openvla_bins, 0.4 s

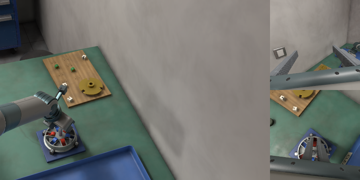R -258 140 1458, 12 36 92, 81 50 -30, 13. L -506 -485 1468, 94 35 -8, -29 61 -73, 128. Camera 1222, 12 -70 -71

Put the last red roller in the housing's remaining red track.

128 128 128 128 128 128 16 128 128 128 128 128 128 255
